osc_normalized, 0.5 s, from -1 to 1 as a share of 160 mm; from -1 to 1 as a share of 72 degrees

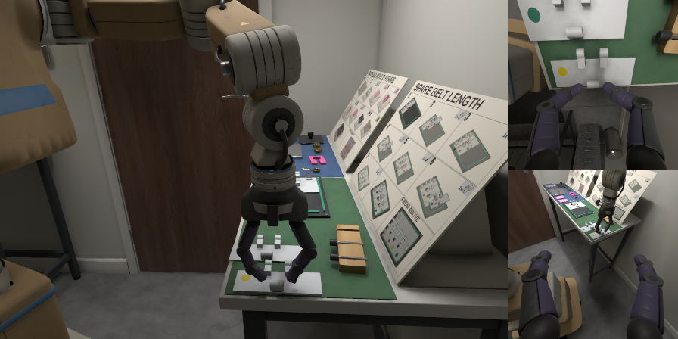R 313 -101 242, 27 85 -45, 96 -29 4, 126, tips 0 -74 146, 0 74 147. L 472 201 33, -1 0 -100, 95 31 -1, 29, tips 0 23 146, 0 -22 146. Camera 623 -167 347, -41 84 -34, 91 42 -6

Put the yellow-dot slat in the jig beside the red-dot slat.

[0.000, 0.000, 0.000, 0.000, 0.000, 0.000, -1.00, 0.000, 0.000, 0.000, 0.000, 0.000, 0.000, -0.002, -0.006, -0.066, 0.001, -0.003, 0.000, 0.55, 0.000, 0.000, 0.000, 0.000, 0.000, 0.000]
